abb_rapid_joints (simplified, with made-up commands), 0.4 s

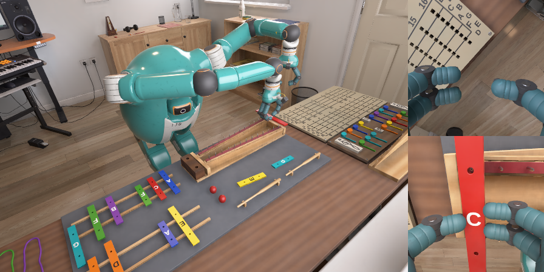R joints 133 -7 -79 48 -81 84 -2, 405 283 96, 0 6 -100, -9 -99 -6, 16, tips 0 -18 130, 12 15 131, -12 15 131. L joints 125 128 -89 122 -74 92 -127, 339 469 173, 0 0 -100, -85 -53 0, 28, tips 0 23 129, 12 -22 130, -12 -22 130. Torso joints 357. Base. Camera 956 -511 662, -66 49 -57, 64 77 -7
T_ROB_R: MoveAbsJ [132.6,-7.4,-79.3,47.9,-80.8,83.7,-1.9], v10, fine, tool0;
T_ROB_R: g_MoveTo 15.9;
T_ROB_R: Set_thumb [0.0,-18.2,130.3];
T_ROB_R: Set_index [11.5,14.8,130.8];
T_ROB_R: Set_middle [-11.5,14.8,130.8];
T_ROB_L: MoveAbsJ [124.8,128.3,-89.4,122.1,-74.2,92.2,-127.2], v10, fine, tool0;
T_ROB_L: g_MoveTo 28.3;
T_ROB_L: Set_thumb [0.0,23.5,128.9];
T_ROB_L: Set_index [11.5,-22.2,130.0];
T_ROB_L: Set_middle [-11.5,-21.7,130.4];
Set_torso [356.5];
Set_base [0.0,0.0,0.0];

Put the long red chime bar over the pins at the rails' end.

T_ROB_R: MoveAbsJ [131.4,-5.2,-79.6,52.5,-82.0,80.8,0.4], v50, fine, tool0;
T_ROB_R: g_MoveTo 0.9;
T_ROB_R: Set_thumb [0.0,-12.2,126.4];
T_ROB_R: Set_index [11.5,10.8,128.8];
T_ROB_R: Set_middle [-11.5,10.8,128.8];
T_ROB_L: Set_thumb [0.0,23.0,129.0];
T_ROB_L: Set_index [11.5,-21.7,130.0];
T_ROB_L: Set_middle [-11.5,-21.8,130.4];
Set_base [-0.1,-0.1,0.0];
